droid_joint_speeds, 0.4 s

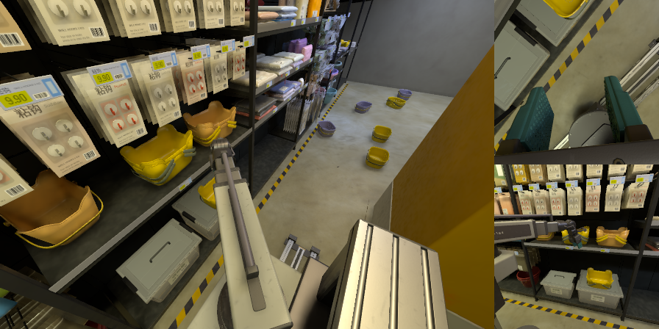R joints 44 41 50 2 -68 -4, 457 -383 1007, 29 -24 -93, -64 -76 0, 52. Torso joints 706. Base. Head -57 41. Camera 1 99 1596, 41 -64 -65, -84 -54 0

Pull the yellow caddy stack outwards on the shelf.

[0.00, 0.000, 0.000, 0.00, 0.00, 0.00, 0.45, 0.077, 0.000, 0.000, 0.000, 0.00, 0.00]
